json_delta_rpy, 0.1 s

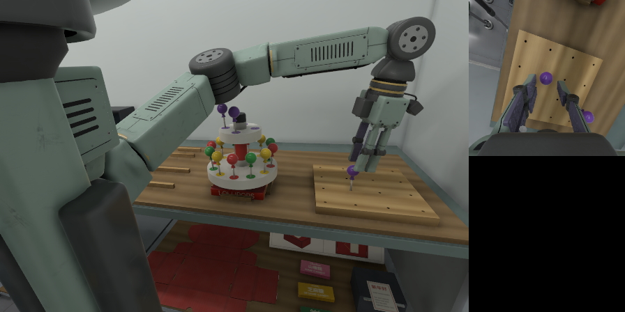R 526 -467 112, 5 16 -99, 99 15 8, 38. Base. Camera 6 -255 335, 92 14 -38, 12 -99 -6

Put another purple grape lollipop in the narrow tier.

{"arm": {"position": {"x": -0.8, "y": 3.4, "z": -6.1}, "rotation": {"roll": -0.3, "pitch": 0.0, "yaw": 0.0}}}
